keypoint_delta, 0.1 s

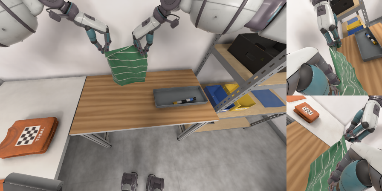R -1 321 522, 0 99 15, -100 1 -1, 0, tips 21 48 154, 30 62 155, 6 61 155. L -207 301 505, 0 100 1, -91 0 -42, 0, tips 19 -49 154, 30 -65 155, 6 -58 153. Camera 1433, 0 82 57, 100 0 0

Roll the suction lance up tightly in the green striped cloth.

R508486511504502482495502480t502518493i499488496m500495497 L496510502499500501501500494t504482494i499513495m500503498
